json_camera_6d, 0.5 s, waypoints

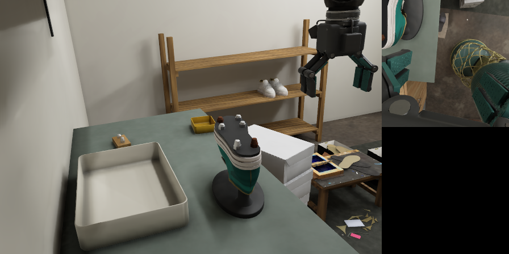R 321 -79 719, 7 92 38, 99 -11 7, 112. Base. Camera 517, -7 -93 -37
{"arm": {"position": [0.321, -0.079, 0.719], "rotation": [-0.109, -0.373, 0.922, 0.991, -0.108, 0.073], "gripper": 0.112}, "base": [0.000, 0.000, 0.000]}

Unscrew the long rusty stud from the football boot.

{"arm": {"position": [0.321, -0.079, 0.718], "rotation": [-0.118, -0.371, 0.921, 0.990, -0.112, 0.082], "gripper": 0.112}, "base": [0.045, -0.001, -0.015]}
